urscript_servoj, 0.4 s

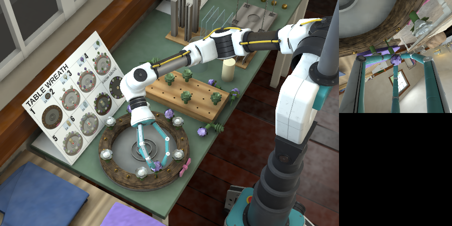R joints 61 4 -74 77 118 -78 -108, 366 271 900, -69 57 -45, -62 -13 77, 32, tips 0 -21 198, 20 12 199, -20 12 198. Torso joints 377. Base. Camera -119 942 2229, 33 -52 -78, -85 -53 -1
servoj([1.0670, 0.0773, -1.2895, 1.3431, 2.0675, -1.3550, -1.8843])
rq_move(208)
set_thumb([0.000, -0.021, 0.198])
set_index([0.020, 0.012, 0.199])
set_middle([-0.020, 0.012, 0.198])
set_torso([0.377])
set_base([0.000, 0.000, 0.0000])

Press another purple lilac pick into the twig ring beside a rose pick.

servoj([1.0517, 0.0688, -1.2931, 1.3190, 2.0558, -1.3569, -1.9063])
rq_move(229)
set_thumb([0.000, 0.008, 0.187])
set_index([-0.021, -0.011, 0.179])
set_middle([0.019, -0.010, 0.180])
